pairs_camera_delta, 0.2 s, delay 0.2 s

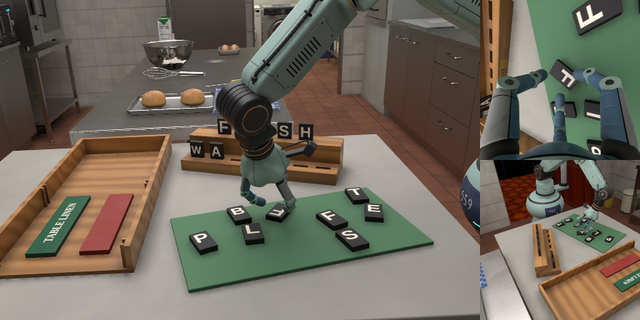R 75 75 941, 27 64 72, -40 75 -52, 48, tips 0 -31 147, 28 16 147, -28 16 147. Base. Camera 481, -4 -93 -37

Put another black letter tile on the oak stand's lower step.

position x=+1 y=+19 z=+9 rotation rx=+0.0 ry=+0.0 rz=+0.1 grip=+1 thumb thumb_x=+0 thumb_y=+0 thumb_z=+0 index index_x=+0 index_y=+0 index_z=+0 middle middle_x=+0 middle_y=+0 middle_z=+0 | base forward=+0 left=+0 turn_left=+0.0
